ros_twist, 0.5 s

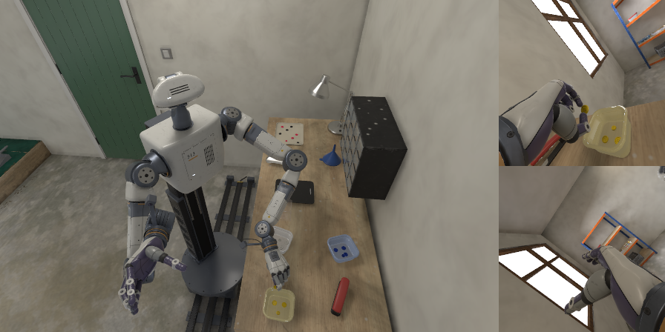R 523 -417 616, 99 -4 16, -6 -98 17, 96, tips 15 -12 123, 21 106 124, 4 106 125, -13 107 122, -28 104 102. L 601 -86 127, 51 -30 -81, -70 41 -59, 6, tips 17 -31 107, 18 -61 108, 7 -44 65, -10 -42 58, -22 -41 53. Base. Camera 857 -452 1188, -52 51 -68, 73 68 -5

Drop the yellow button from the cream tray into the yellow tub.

right_twist: {linear: {x: 0.000, y: 0.000, z: 0.000}, angular: {x: 0.00, y: 0.00, z: 0.00}}
right_gripper: {position: 0.096}
right_thumb: {thumb_x: 0.000, thumb_y: 0.000, thumb_z: 0.000}
right_index: {index_x: 0.000, index_y: 0.000, index_z: 0.000}
right_middle: {middle_x: 0.000, middle_y: 0.000, middle_z: 0.000}
right_ring: {ring_x: 0.000, ring_y: 0.000, ring_z: 0.000}
right_little: {little_x: 0.000, little_y: 0.000, little_z: 0.000}
left_twist: {linear: {x: 0.049, y: -0.034, z: -0.093}, angular: {x: 0.04, y: 0.07, z: 0.00}}
left_gripper: {position: 0.000}
left_thumb: {thumb_x: 0.000, thumb_y: 0.000, thumb_z: 0.000}
left_index: {index_x: 0.000, index_y: 0.000, index_z: 0.000}
left_middle: {middle_x: 0.000, middle_y: 0.000, middle_z: 0.000}
left_ring: {ring_x: 0.000, ring_y: 0.000, ring_z: 0.000}
left_little: {little_x: 0.000, little_y: 0.000, little_z: 0.000}
cmd_vel: {linear: {x: 0.000, y: 0.000}, angular: {z: 0.000}}
